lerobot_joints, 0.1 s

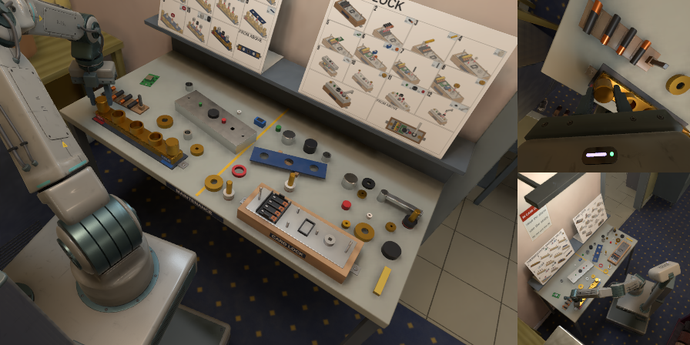R joints -69 43 -45 93 34 59 167, 487 343 66, 0 0 -100, 44 -90 0, 36. Torso joints 486. Base. Camera -171 -319 745, 65 15 -75, 34 -94 11
{"j1.pos": -68.7, "j2.pos": 43.1, "j3.pos": -44.6, "j4.pos": 93.0, "j5.pos": 34.2, "j6.pos": 58.6, "j7.pos": 166.9, "grip.pos": 32, "t1.pos": 486.2, "forward.pos": 0.0, "left.pos": 0.0, "turn_left.pos": 0.0}

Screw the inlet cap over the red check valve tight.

{"j1.pos": -69.1, "j2.pos": 43.5, "j3.pos": -45.5, "j4.pos": 93.0, "j5.pos": 35.1, "j6.pos": 59.0, "j7.pos": 169.0, "grip.pos": 0, "t1.pos": 486.3, "forward.pos": 0.1, "left.pos": 0.0, "turn_left.pos": 0.0}
